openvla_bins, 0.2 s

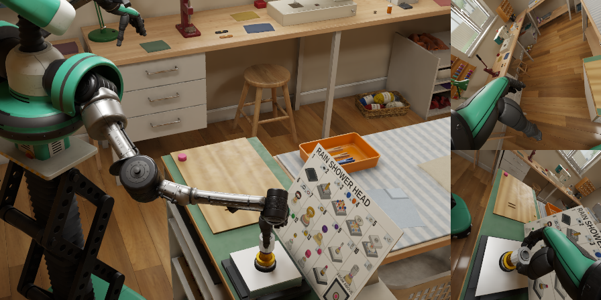R 109 229 1516, -1 83 56, 8 -56 83, 35, tips 16 21 125, 24 71 126, 7 72 125, -10 43 56, -22 42 51. L -327 -391 2000, 0 83 56, -61 44 -66, 96, tips 15 12 123, 21 -106 124, 4 -106 125, -13 -107 122, -28 -104 102. Base. Camera 1189, 0 -83 -56

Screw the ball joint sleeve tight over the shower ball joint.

127 128 128 128 128 128 54 128 128 128 128 128 128 128 128 128 128 128 128 128 128 128 128 128 128 128 128 128 255 128 128 128 128 128 128 128 128 128 128 128 128 128 128 128 128 128 128
